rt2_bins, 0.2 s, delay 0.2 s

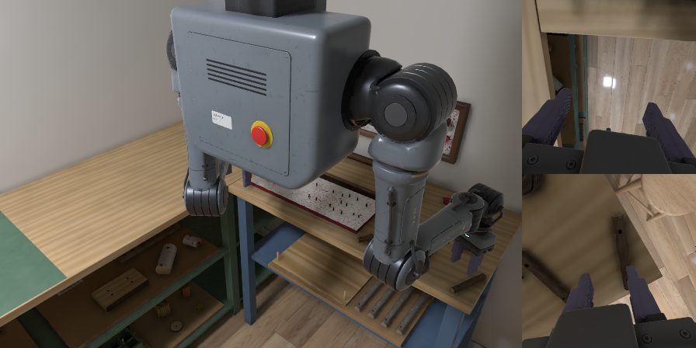R 429 -321 63, 0 0 -100, -41 -91 0, 44. L 286 390 130, 0 0 -100, -14 -99 0, 94. Base. Camera -558 -468 869, 64 57 -52, 66 -75 -2

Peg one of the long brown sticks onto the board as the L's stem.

0 127 125 124 128 128 129 135 128 128 128 128 128 128 0 128 128 128
